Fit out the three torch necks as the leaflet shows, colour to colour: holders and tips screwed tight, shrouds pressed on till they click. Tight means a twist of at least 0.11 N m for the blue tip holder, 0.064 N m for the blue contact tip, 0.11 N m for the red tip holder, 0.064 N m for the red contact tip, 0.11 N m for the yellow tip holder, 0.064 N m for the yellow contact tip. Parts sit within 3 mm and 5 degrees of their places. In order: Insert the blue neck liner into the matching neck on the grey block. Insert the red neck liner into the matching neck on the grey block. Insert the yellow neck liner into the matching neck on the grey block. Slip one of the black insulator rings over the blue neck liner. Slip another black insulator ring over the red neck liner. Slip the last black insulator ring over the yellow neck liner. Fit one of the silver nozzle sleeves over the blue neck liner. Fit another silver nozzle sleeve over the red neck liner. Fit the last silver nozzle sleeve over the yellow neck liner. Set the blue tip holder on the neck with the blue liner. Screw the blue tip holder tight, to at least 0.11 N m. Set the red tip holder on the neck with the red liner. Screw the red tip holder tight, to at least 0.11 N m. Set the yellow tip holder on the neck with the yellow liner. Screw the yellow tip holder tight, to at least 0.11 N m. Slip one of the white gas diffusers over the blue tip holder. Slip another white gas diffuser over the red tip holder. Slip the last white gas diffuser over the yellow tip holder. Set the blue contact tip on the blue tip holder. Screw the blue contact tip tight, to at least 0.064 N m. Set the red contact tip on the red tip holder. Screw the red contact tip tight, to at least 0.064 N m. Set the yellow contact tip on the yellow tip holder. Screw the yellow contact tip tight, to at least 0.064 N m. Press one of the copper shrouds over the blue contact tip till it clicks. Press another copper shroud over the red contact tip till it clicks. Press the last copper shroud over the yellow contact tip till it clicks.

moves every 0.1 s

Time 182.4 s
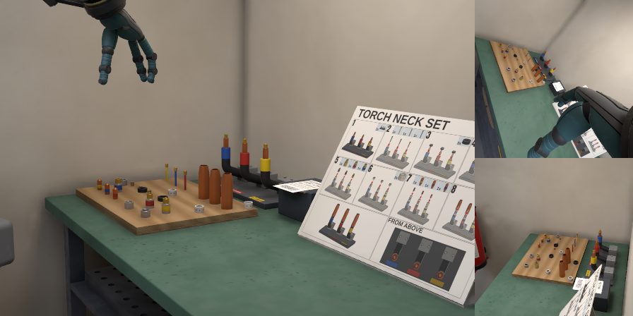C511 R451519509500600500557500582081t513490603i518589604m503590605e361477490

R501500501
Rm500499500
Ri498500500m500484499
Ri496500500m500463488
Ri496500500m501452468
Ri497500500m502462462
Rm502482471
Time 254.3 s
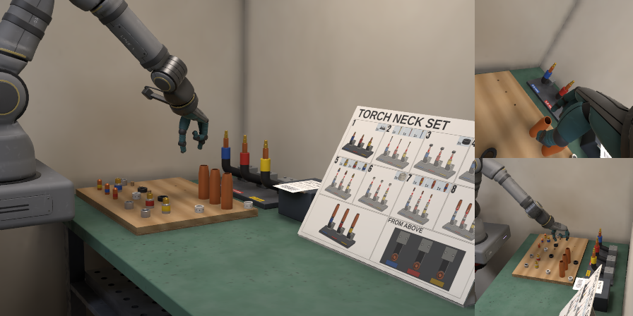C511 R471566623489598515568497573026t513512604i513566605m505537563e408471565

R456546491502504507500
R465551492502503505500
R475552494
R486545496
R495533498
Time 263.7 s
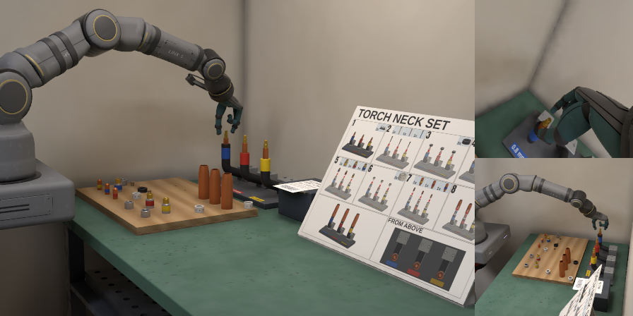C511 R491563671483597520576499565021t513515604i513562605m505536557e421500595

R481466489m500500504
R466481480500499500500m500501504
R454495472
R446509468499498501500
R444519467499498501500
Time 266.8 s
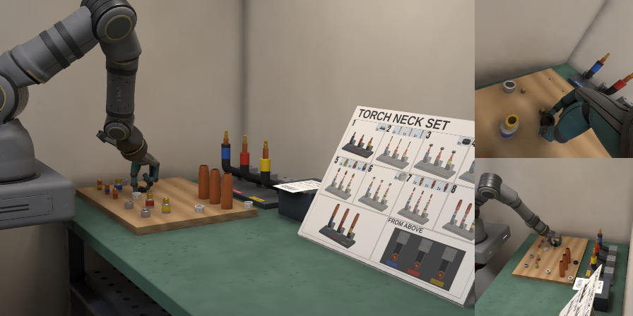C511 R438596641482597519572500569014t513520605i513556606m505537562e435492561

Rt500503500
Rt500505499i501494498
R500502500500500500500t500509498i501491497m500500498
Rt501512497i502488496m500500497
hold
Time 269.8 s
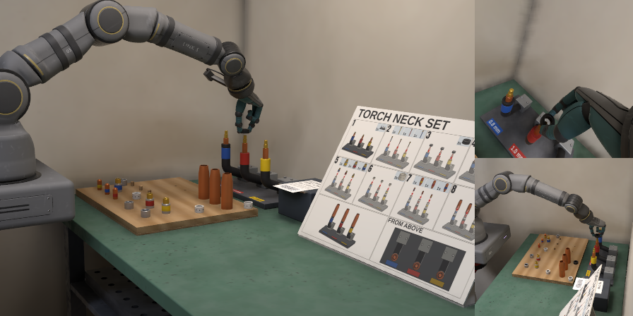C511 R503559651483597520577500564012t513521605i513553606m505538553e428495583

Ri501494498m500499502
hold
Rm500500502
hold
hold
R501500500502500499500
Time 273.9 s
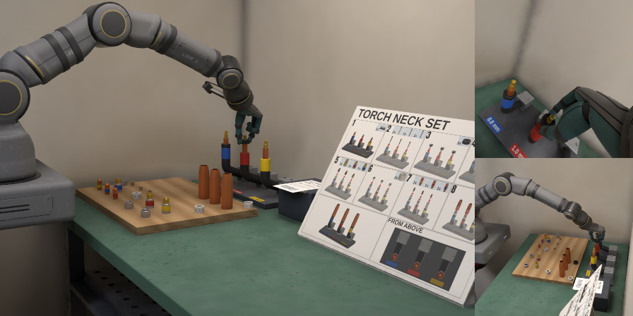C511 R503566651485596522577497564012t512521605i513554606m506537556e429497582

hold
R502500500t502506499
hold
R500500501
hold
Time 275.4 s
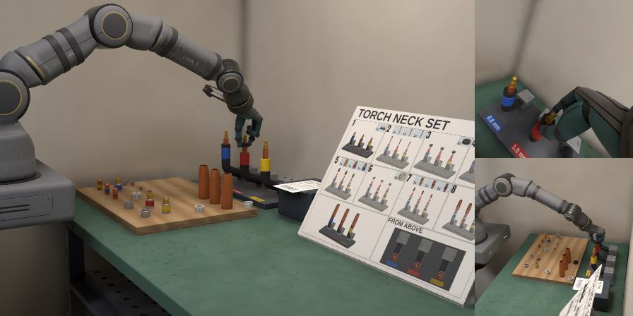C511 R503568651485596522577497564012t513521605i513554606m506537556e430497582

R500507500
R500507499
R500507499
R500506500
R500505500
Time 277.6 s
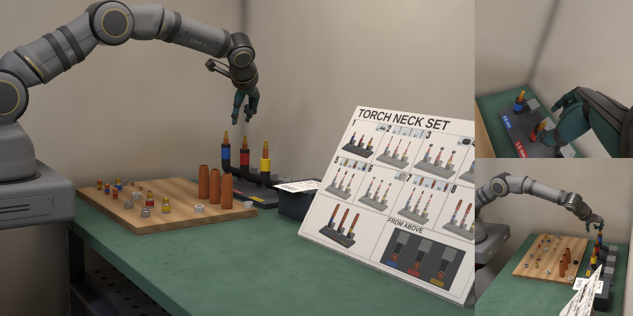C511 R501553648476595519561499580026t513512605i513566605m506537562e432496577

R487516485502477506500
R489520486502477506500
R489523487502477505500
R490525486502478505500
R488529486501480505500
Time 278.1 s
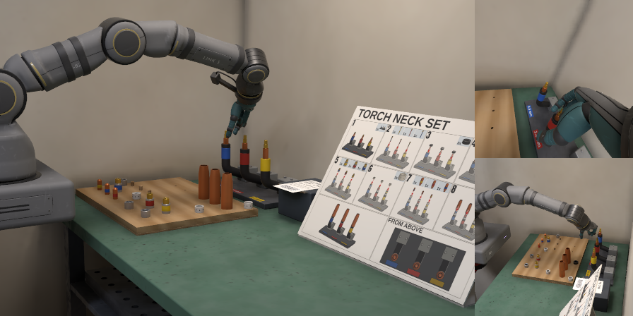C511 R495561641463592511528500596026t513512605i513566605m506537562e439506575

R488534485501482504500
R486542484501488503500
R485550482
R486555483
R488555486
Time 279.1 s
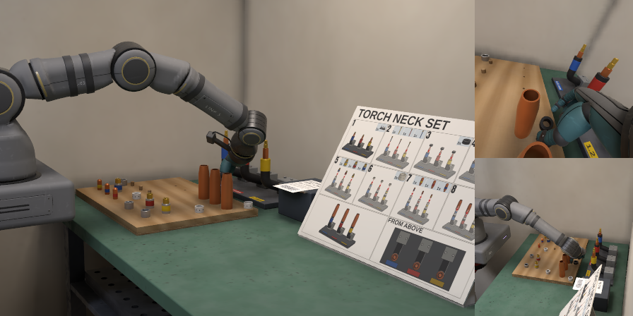C511 R487593632458591505512500599026t513512605i513566605m506537562e444517571

hold
hold
R500504500t500505500i500495500
R500508500
R500510500t500506500
R500508500t500506499i500496500
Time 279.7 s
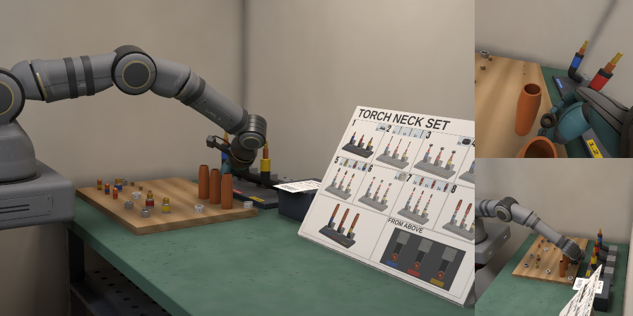C511 R487596632458591505512500599019t513517605i513561605m506536562e444519572

Ri500496500
Rt499505499i500496500
Rt499504500i500496500
Rt499504500i500496500
Ri500496500
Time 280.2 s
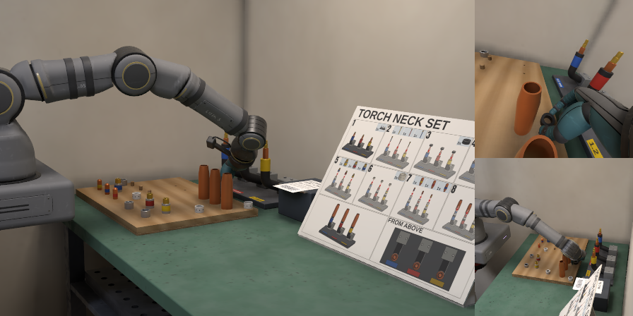C511 R487596632458591505512500599014t514520604i513557605m506536562e444519572

Rt499504500i500495500
Rt499505500i500495500
Rt499501500i500498500
Rt500505498i501495498m500500499
Rt500509497i502491497m500500497
Rt500512497i502489496
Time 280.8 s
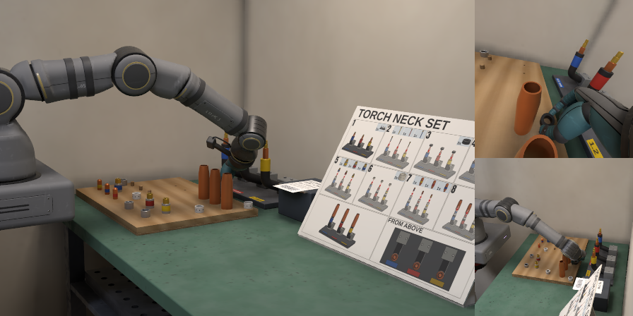C511 R487596632458591505512500599011t514521604i514554605m506537560e444519572

Ri501491497m500500497
Rt500511498m500500497
hold
R500501500m500500497
R500495500
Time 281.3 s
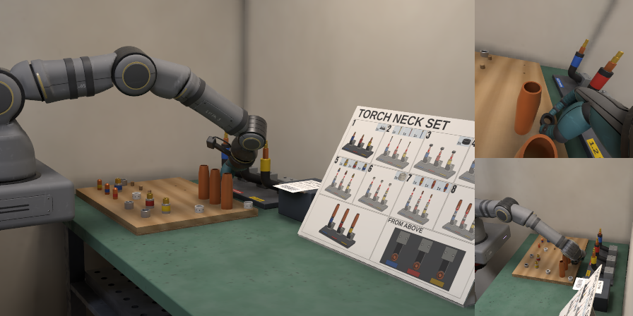C511 R487596632458591505512500599011t514522604i513554605m506537556e444519572

R500487500500501500500
R503476499500508500500t500509498i501492498m500500498e494473498
R506467498500516500500t500505499i501495499
R509465497500521500500t500504499i500496499m500501499
R511467498500523500500
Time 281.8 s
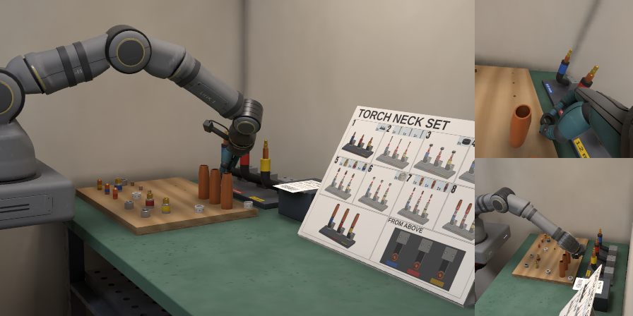C511 R489585632460591512529500596012t513522604i513555605m506537554e441508570

R512470498500524500500t500505499i500495499m500500501
R513471498500524500500t500504499i501496499
R513471497500524500500
R514471497500524500500m500500501
R515471498500524500500
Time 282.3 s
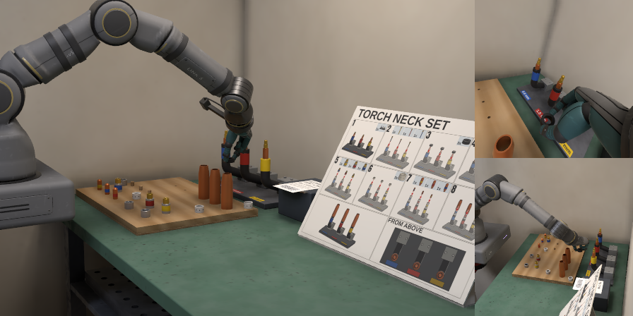C511 R495573631466591526561500579012t513521604i513555605m506537555e436495568

R517469498500524500500
R522464498500520500500
R527459498500515500500
R533456498
R537459499
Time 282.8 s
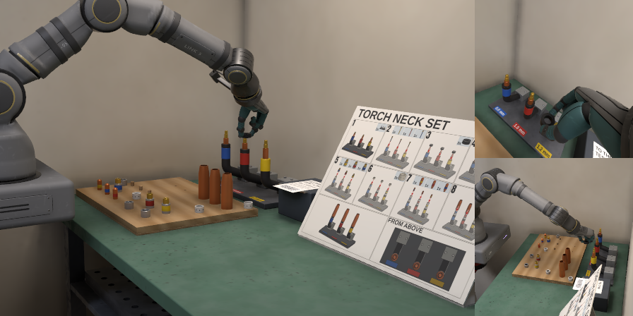C511 R504559631473591533577500563012t513521604i513555605m506537556e431489569

R535474498
R530493498t501505499i500495499
R520511499
R511521499i500496499
R504521500
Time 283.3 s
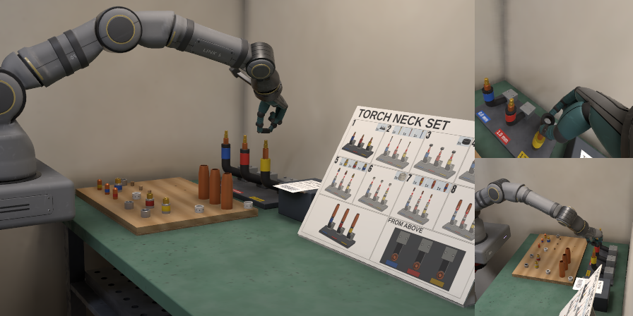C511 R516557630473591532578501563012t514522604i513555605m506537556e437499571

R501515499
R501508500t500504499
hold
R500500500
hold
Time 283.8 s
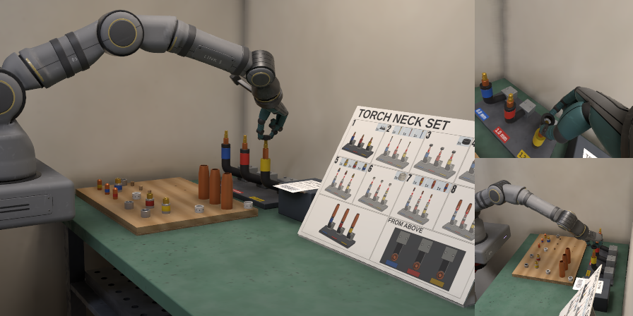C511 R516560630473591533578500563012t514522604i513555605m506537556e438501571

hold
R500500499500501500500
R500501499501501499500
R501503499
R501503500502500499500
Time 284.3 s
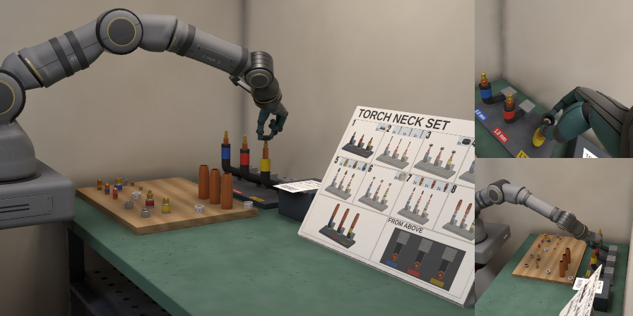C511 R516560630474591534578499562012t514522604i513555605m506537556e438500570

R500504500
R500504500
R500505499
R500506499
R500507500
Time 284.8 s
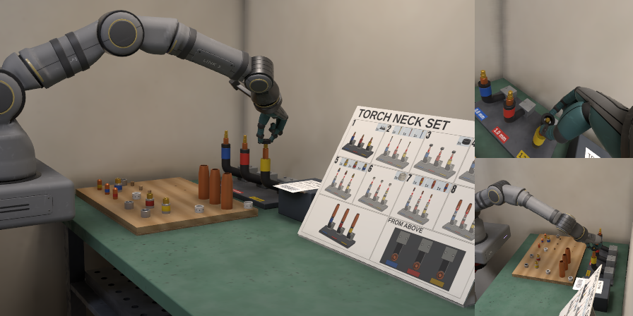C511 R516562630474590535578498562012t514522604i513555605m506537556e438501570

R500507500
R500507500
R500506499
R500505499
R500504499
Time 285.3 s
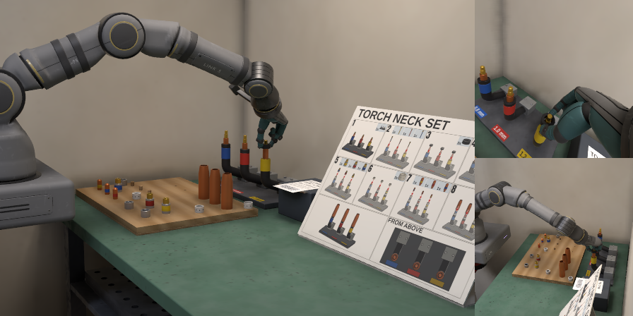C511 R516565630474590535578498562012t514522604i513555605m506537556e439502570

R500504500
R500503500
R500503500
R500502499
R500503499
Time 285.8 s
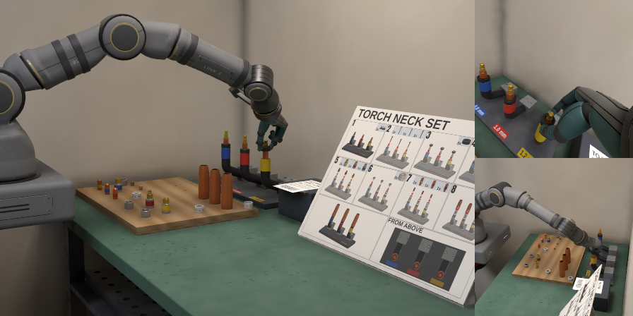C511 R516567630474590535578498562012t514522604i513555605m506537556e439502570

R500504499
R500505500
R500506500
R500507500
R500507500
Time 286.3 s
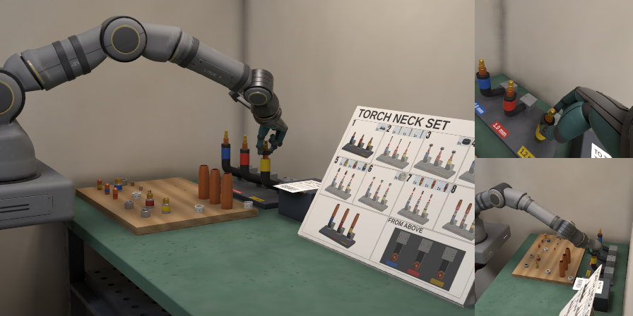C511 R516569630474590535578498562012t514522604i513555605m506537556e440503570

R500507500
R500507500
R500507500
R500505499
hold
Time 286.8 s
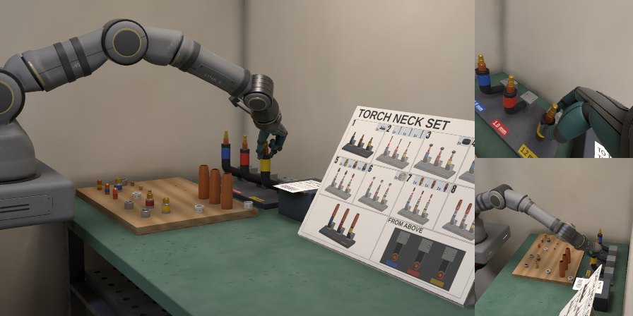C511 R516572630474590535578498562012t514522604i513555605m506537556e440505570

Rt500505499
R500500500t500506499i501494499
Ri501493499m500500499
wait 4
R500500500t500505499i501495498
R500499500t500502500i500498500
R500498500t500499500i500501500
R500497500t500499500i500501500
R500490500t500498500i500502500
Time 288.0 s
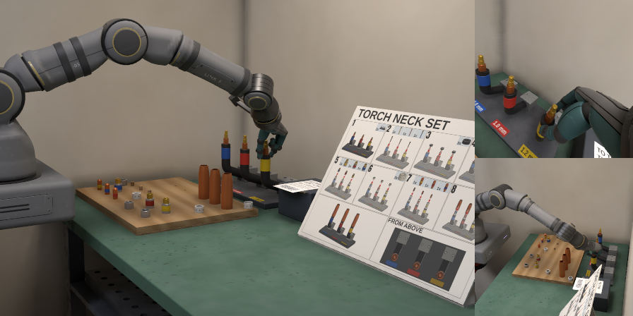C511 R516572630474590535578498562013t514521604i513556606m506537555e440505570

R500481499t500498500i500502500
R500469499t500495500i500506500m500500501
R499463500t500493500i500508500m500500504
R492464502t499495500m500500505
R482471505m499500505
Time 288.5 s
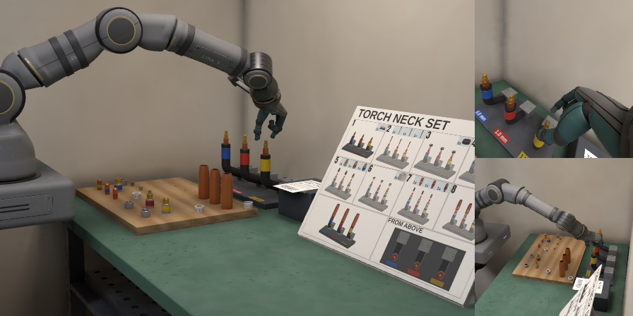C511 R515560631475590535578498562023t513515604i513564605m506537558e438499570

R466481510m499500504
R451488515
R440495518499499501500m500500502
R435500519
R435504520
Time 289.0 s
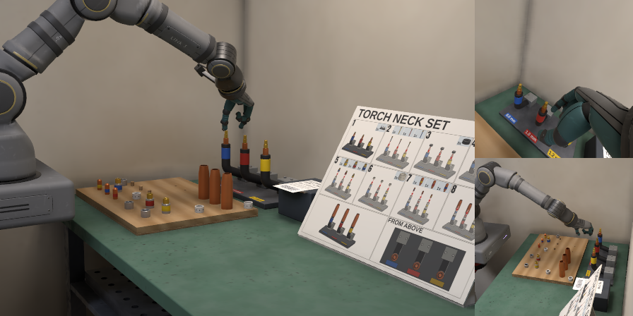C511 R496555637474590534578498562024t513514604i513565605m505537562e425483569

R435507520
R436509520
R436512519
R437514519499499501500
R437516519
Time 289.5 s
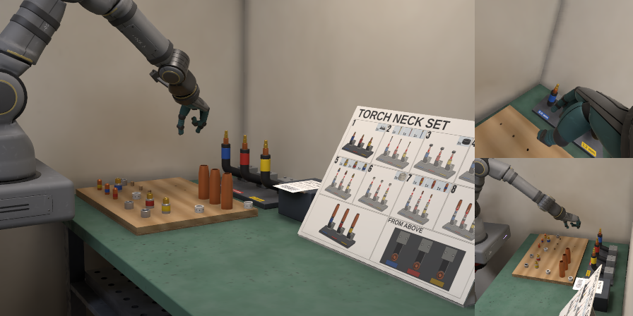C511 R465560646474590534578499563025t513514604i513565605m505537562e414475567

R437518519
R440522518499499500500
R448522514
R459519511
R468514509e538521480
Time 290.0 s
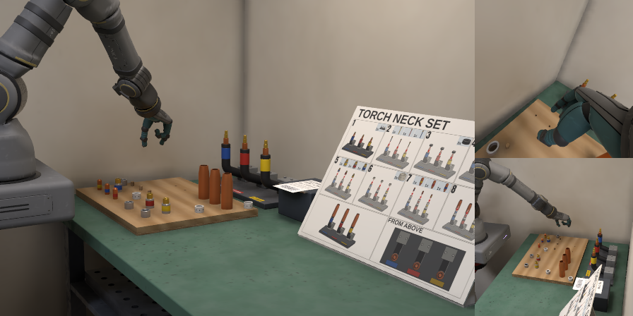C511 R443569653474591532577500563025t513514604i513565605m505537562e418476563

R468513510e532522490
R462522513501499501500
R457532514
R459542514
R467546510
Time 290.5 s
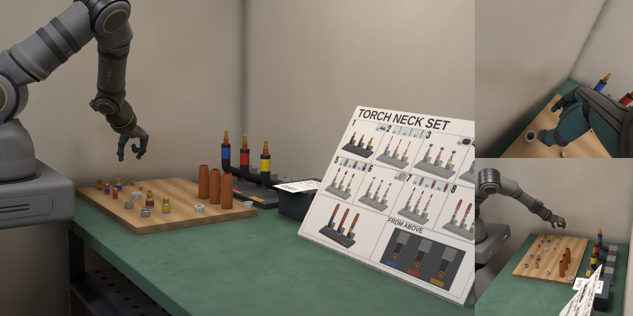C511 R427581658473591532577500564025t513514604i513565605m505537562e432488563

R480542506
R490533502
R497519500e510520505
hold
hold
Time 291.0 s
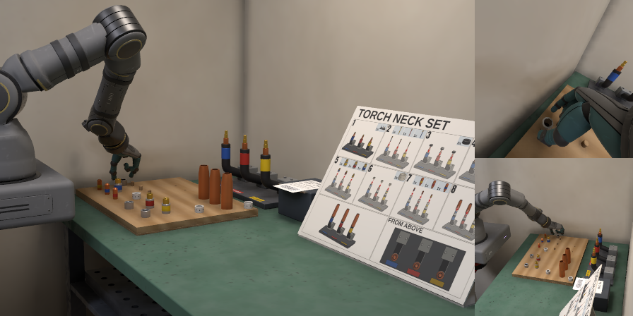C511 R423592660473591532577500564025t513514604i513565605m505537562e439501569

hold
R500501500i500499500
R501505499t500505500i500495500
R501510499
R501512499i500494500
R501510500t500504500i500494500
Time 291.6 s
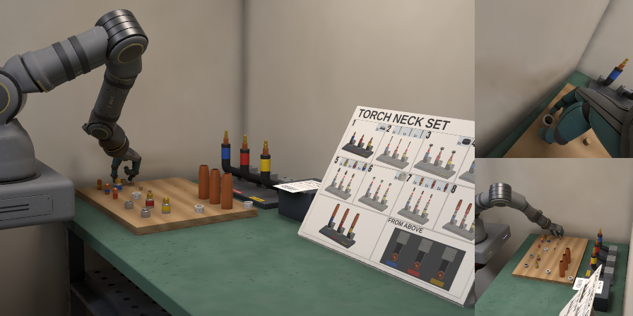C511 R423594659473591532577500564019t513517604i513561606m505537562e440503569

R501506500t500504500i500494500
Ri500494500
Rt500504500i500494500
Rt500504500i500494500
Rt500504500i501493500
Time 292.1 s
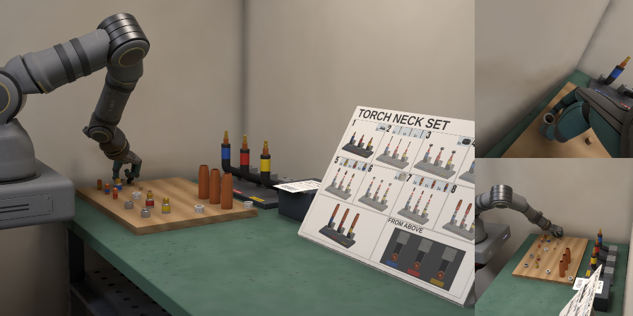C511 R423596660473591533577500564011t513522604i513554606m505537562e440504570

Rt499500500i501495499
Rt500504499i501493498
R499501499t500508498i501490496m500500497
Rt501512497i501488496
R499499499
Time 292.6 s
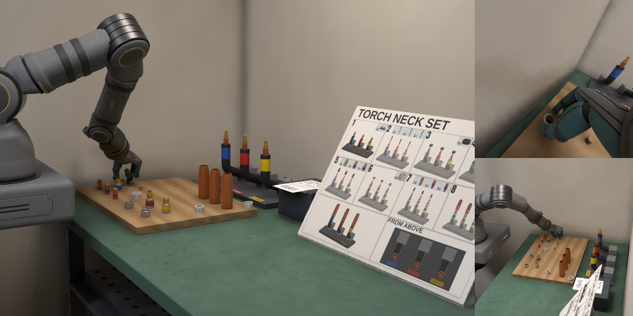C511 R423596659473591532577500564009t513523604i513551605m505537560e440504570

R500493499m500500497
R500483499
R506468500t501510497i502490497m500500497
R513457502t500507498i501494498e481462488
R524451504t500506499i501495499m500500497e475457487
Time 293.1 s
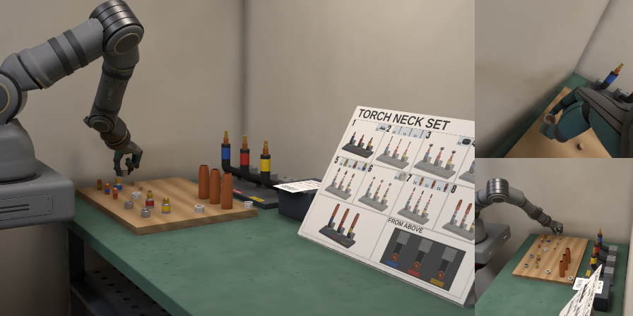C511 R425587659473591532577500564009t513523604i513551606m505537557e436496567

R533450505m500500498e470457490
R541453506500499500500m500500499e466460496
R544457507e470470500
R548459510e490489494
R552461511e515511485
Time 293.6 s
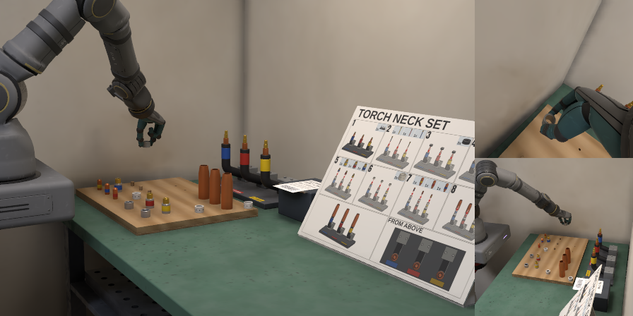C511 R439570662472591532576500565009t513523605i513552606m505537555e425482565

R556465510
R558468508
R559471509
R560474509
R562480510
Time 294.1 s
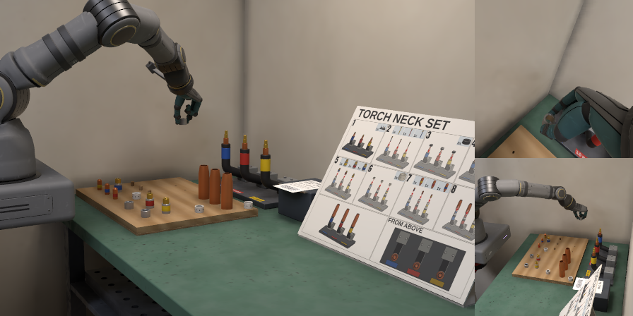C511 R462555666472591532576501565009t513523605i513552606m505537555e438496559

R563485510t502506499i501493498m500500501
R559495510t502507498i501492497
R553505508t501508498i501491497m500500499
R537515506t501510498i501490497
R522521503t500511497m500500498
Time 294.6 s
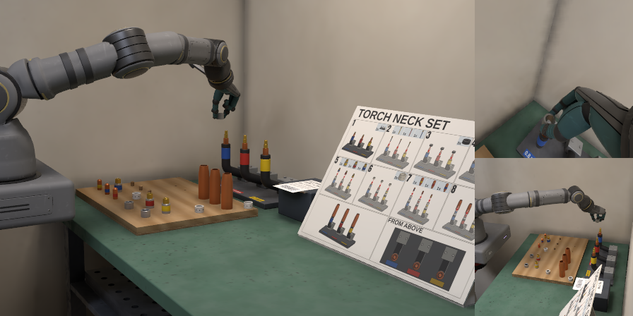C511 R489553670471590532576501565009t514523605i513551606m505537555e443512569

R509519501t501512497i502489497m500501498
R503513500t500508498i501492498
R501507500t500505499i501494498
Rm500500501
Rm500499502
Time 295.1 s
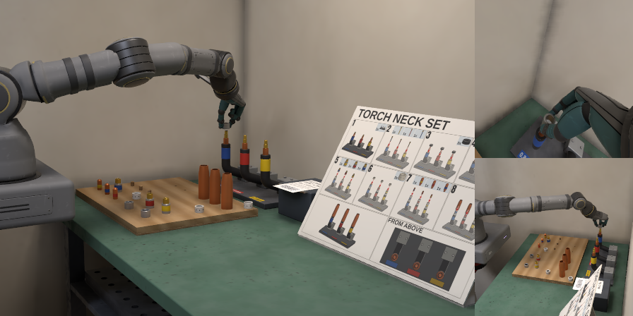C511 R491559671472591532576500565009t513523605i513552606m505538553e443515571

hold
R500499499
hold
R500500500501499499500
R500501501503499498500
R500502501
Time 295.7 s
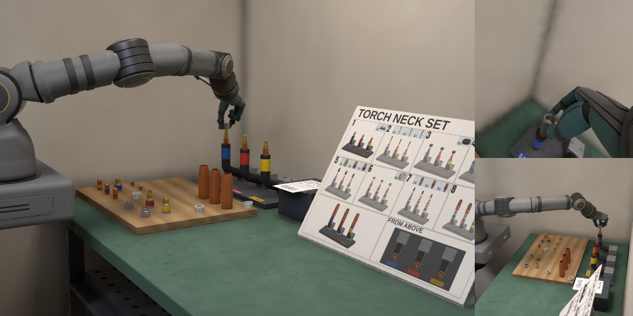C511 R491559671473590533576498565009t513523605i513551606m505537555e444515570

R500502500
R500503499
R501505499
R501506499
R500507500
